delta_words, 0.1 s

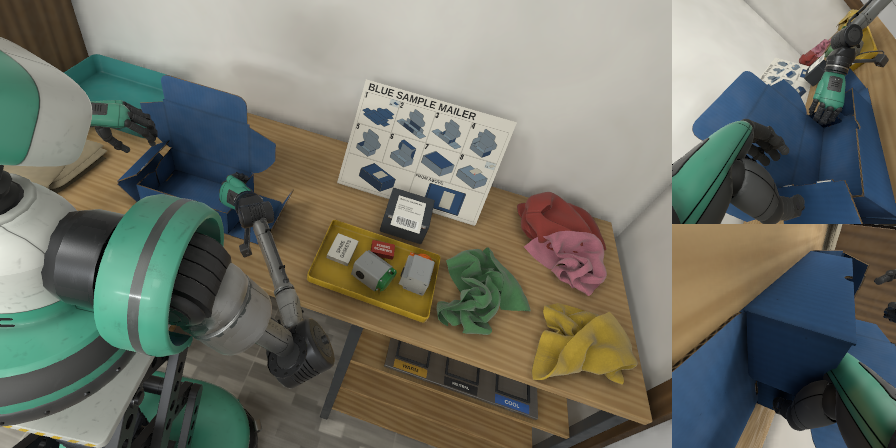R -132 816 802, 27 52 81, -96 5 28, 0, tips 14 40 124, 22 53 125, 4 52 125, -12 50 121, -27 49 109. L -383 686 802, 35 90 26, -91 39 -14, 52, tips 15 -13 124, 21 -81 126, 4 -81 125, -13 -81 122, -28 -83 109. Base. Camera 854, 10 75 66, 99 -14 0

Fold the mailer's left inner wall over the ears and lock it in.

R right 2 down 12 tipaway 1 tipright 1t504521491i499489495m501495497r500497499l500500500 L left 17 down 3 away 18 tipaway 4 cw 8 tipright 3 open 4t500502500i500498500m500498500r500498500l500498500 B500500500
